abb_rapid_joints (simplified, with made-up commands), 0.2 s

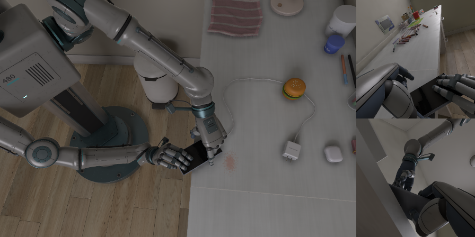R joints 52 -13 84 41 -118 89 -69, 604 229 14, 93 36 9, -13 9 99, 2, tips 19 45 115, 24 63 122, 5 60 120, -12 57 120, -16 31 83. L joints 142 0 -23 96 87 -45 -66, 609 285 51, -2 -20 -98, -99 15 -2, 58, tips 15 5 122, 16 -100 120, 6 -36 86, -9 -31 78, -18 -32 70. Torso joints 619. Camera 768 135 766, -37 20 -91, 63 78 -8
T_ROB_R: MoveAbsJ [51.6,-12.8,83.8,40.9,-118.5,88.5,-68.5], v10, fine, tool0;
T_ROB_R: g_MoveTo 1.5;
T_ROB_R: Set_thumb [19.0,45.2,114.8];
T_ROB_R: Set_index [24.0,63.4,121.8];
T_ROB_R: Set_middle [4.6,60.2,119.6];
T_ROB_R: Set_ring [-11.8,57.3,119.7];
T_ROB_R: Set_little [-16.1,30.7,83.3];
T_ROB_L: MoveAbsJ [141.7,0.0,-23.3,96.0,86.6,-45.0,-66.3], v10, fine, tool0;
T_ROB_L: g_MoveTo 57.6;
T_ROB_L: Set_thumb [15.4,4.7,122.2];
T_ROB_L: Set_index [15.6,-99.5,119.6];
T_ROB_L: Set_middle [6.2,-36.3,86.3];
T_ROB_L: Set_ring [-8.6,-31.3,78.3];
T_ROB_L: Set_little [-18.0,-32.1,70.0];
Set_torso [619.3];

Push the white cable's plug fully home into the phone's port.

T_ROB_R: MoveAbsJ [51.2,-13.3,83.4,39.8,-118.8,89.2,-68.2], v30, fine, tool0;
T_ROB_R: g_MoveTo 0.0;
T_ROB_R: Set_thumb [23.9,70.3,96.8];
T_ROB_R: Set_index [21.2,46.9,116.1];
T_ROB_R: Set_middle [5.1,49.4,113.8];
T_ROB_R: Set_ring [-11.6,52.6,117.9];
T_ROB_R: Set_little [-16.1,30.8,83.3];
T_ROB_L: MoveAbsJ [140.7,0.8,-22.5,96.2,87.5,-43.7,-68.6], v20, fine, tool0;
T_ROB_L: Set_thumb [15.4,4.8,122.2];
T_ROB_L: Set_index [16.0,-99.0,119.4];
T_ROB_L: Set_middle [6.2,-36.4,86.5];
T_ROB_L: Set_ring [-8.6,-31.2,77.8];
T_ROB_L: Set_little [-17.8,-32.4,70.7];
